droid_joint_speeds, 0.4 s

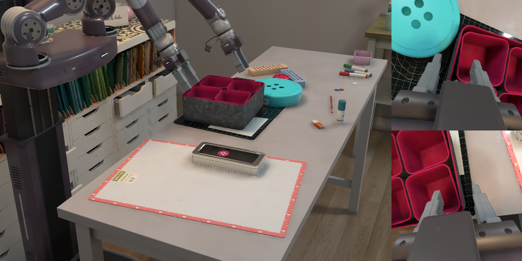R joints -64 66 -9 91 111 -33 -52, 393 246 159, 57 4 -82, -4 -100 -7, 52. L joints 45 29 67 39 50 30 -79, 499 503 158, 54 -1 -84, 10 -99 8, 52. Torso joints 921. Camera 1128 -1289 771, -38 82 -42, 91 42 -1

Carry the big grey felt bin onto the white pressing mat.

[-0.01, 0.05, -0.01, -0.06, 0.02, -0.03, -0.12, 0.44, -0.01, 0.04, 0.02, -0.08, -0.01, 0.01, -0.17, 0.45, 0.000]
